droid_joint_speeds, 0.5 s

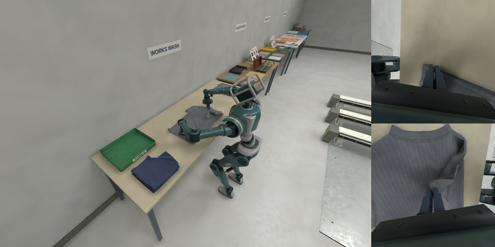R joints 92 34 -93 79 -77 99 -49, 492 -187 93, -26 0 -97, -96 -8 26, 6. L joints 96 60 -110 95 -75 96 -57, 382 342 39, -43 0 -90, 90 0 -43, 4. Torso joints 321. Base. Camera -268 1188 1110, 49 -61 -62, -78 -62 -2

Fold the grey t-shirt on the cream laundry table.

[-0.15, -0.34, -0.03, -0.74, 0.06, 0.20, -0.70, 0.94, 0.00, 0.00, 0.00, 0.00, 0.00, 0.00, 0.00, 0.95, 0.000, 0.000, 0.000, 0.000]
